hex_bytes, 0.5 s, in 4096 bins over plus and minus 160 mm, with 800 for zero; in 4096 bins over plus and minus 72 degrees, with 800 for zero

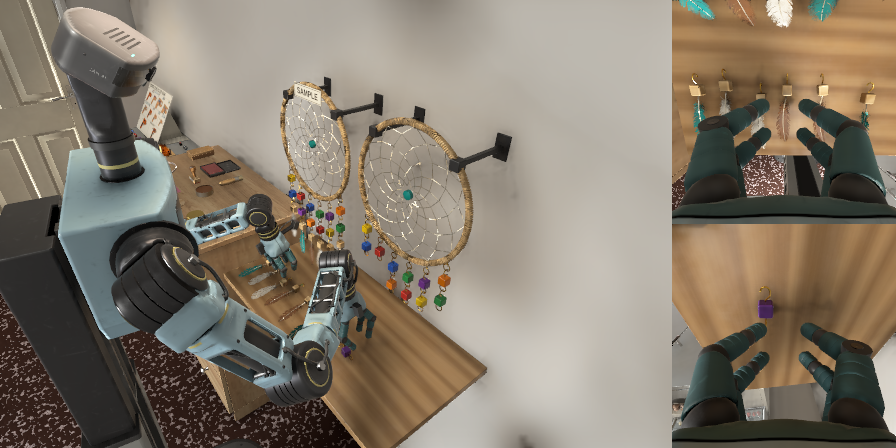R 46 803 725, 22 97 -9, 78 -12 62, 34, tips 19 -25 131, 19 25 131, -19 25 131, -19 -25 131. L -158 764 959, 21 97 15, 60 0 -80, 29, tips 19 23 131, 19 -23 131, -19 -23 131, -19 23 131. Base. Camera 874, 0 54 84, 100 1 0

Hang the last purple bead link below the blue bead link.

8377B693E80B7FA833B2E800800800800800800800800800800800800800800800800800800BCC800800800800800800800800800800800800800800800
